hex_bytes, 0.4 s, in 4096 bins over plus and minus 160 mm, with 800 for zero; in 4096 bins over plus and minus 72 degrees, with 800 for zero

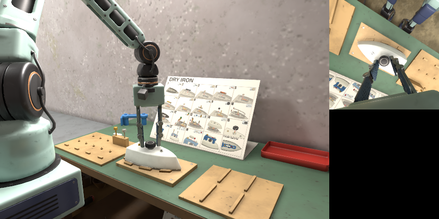R -53 272 722, 0 100 0, -99 0 -14, 41. Base. Camera 1204, 0 23 97, 100 2 0

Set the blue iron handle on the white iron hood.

8017FD77A800800800A3D800800800
